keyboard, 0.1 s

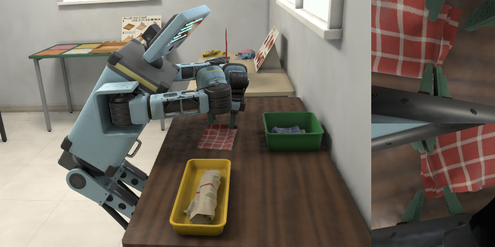R 83 607 1636, 12 99 -7, -25 -4 -97, 40. L 167 630 1608, -13 99 4, 25 0 97, 5. Base. Camera 645, -2 35 93, 100 6 0

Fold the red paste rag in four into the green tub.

R> a1 f4 s4 x4 L> x1
